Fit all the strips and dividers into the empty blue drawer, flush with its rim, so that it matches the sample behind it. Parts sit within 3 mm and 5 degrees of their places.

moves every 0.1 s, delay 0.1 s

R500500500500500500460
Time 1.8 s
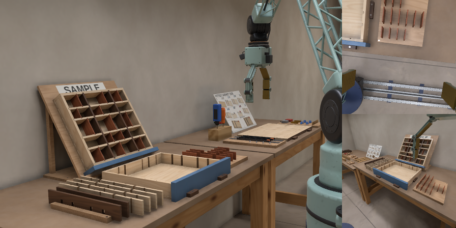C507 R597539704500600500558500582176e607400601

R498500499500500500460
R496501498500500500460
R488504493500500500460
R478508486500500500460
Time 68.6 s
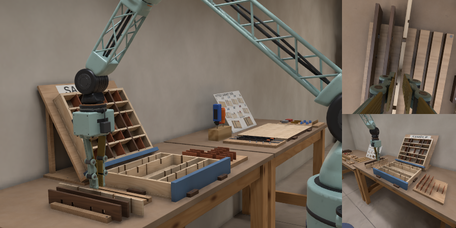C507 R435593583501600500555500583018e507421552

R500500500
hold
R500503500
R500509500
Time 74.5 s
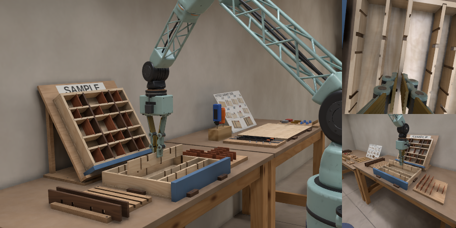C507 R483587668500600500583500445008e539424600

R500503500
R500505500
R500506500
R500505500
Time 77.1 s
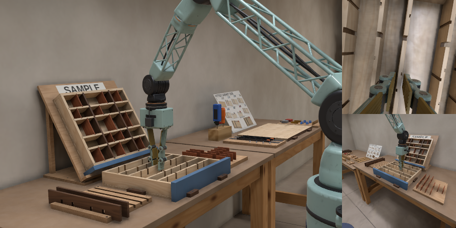C507 R483600668500600500583500444018e536431604

R499474497500499500500
R496481494500497500500
R490491487500493499500
R485497478499489499500
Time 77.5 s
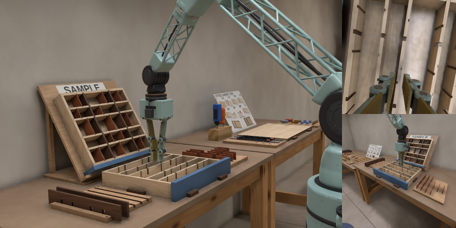C507 R482591667499600500584501446018e538425600

R481499470499486500500
R479500467500483500500
R477500465500482500500
R476500464499482500500
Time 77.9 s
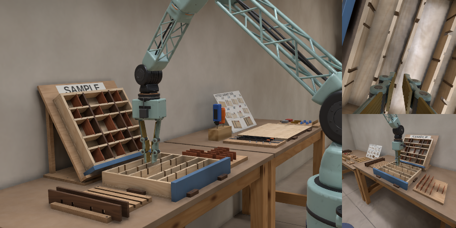C507 R475590655500600500593500464018e533423593

R477501464499482500500
R476500465499482500500
R477500464499482500500
R477500465499483500500
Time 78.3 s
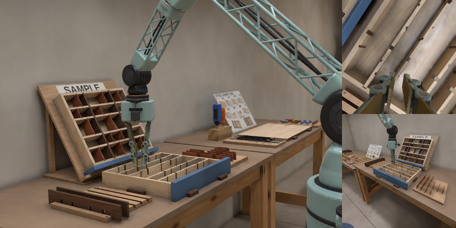C507 R465590639500600501600500491018e527421584

R477500465499483501500
R476499465499482501500
R477499464499482500500
R477500464499482500500
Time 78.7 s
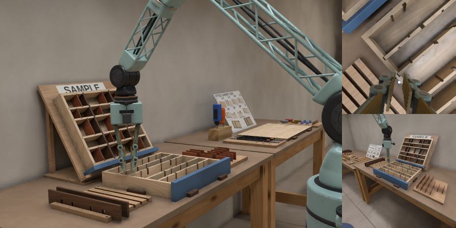C507 R455590624500600501598500518018e521420575

R477501465499482500500
R477500465499482501500
R476500465499483501500
R477500465499483500500
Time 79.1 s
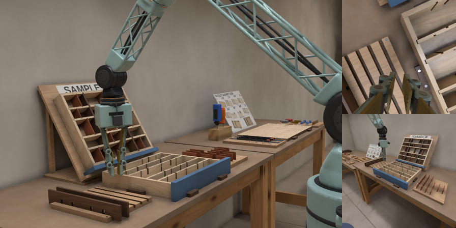C507 R445590608501600501590499544018e515420566

R477501464499482500500
R477500464499482501500
R477500466499483501500
R477502467499484501500
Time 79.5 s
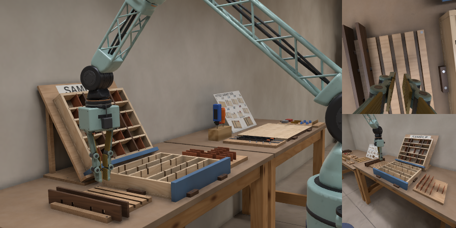C507 R436590593501600501575499566018e509421557

R480505471499485500500
R486506477499488500500
R491507485499492501500
R495504492
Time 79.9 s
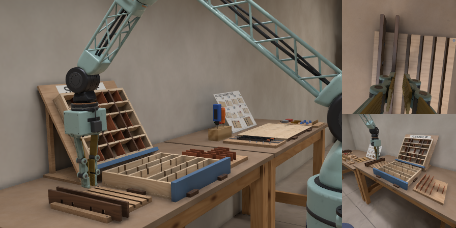C507 R428592580501600501559498581018e504423549

R497501496499499501500
R499500499
hold
hold
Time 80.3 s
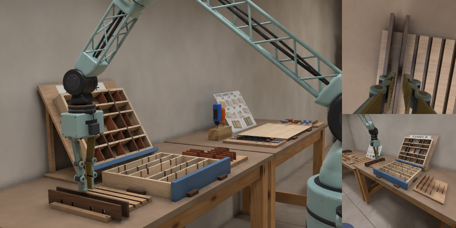C507 R426593578500600501556499583018e503424548

R500506500
R500513500
R500519500
R500519500
